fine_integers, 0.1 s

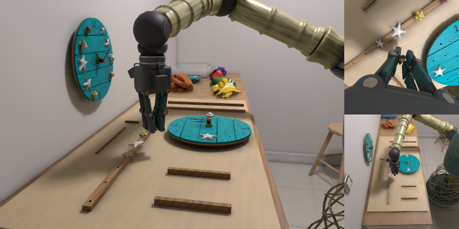R 782 35 98, 1 0 -100, -90 -44 -1, 15. Base. Camera 775 708 317, -6 -96 -28, -100 6 -1
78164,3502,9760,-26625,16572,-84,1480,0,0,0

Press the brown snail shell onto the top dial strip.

74869,-181,9701,-27917,14401,20,880,-4,2,-1
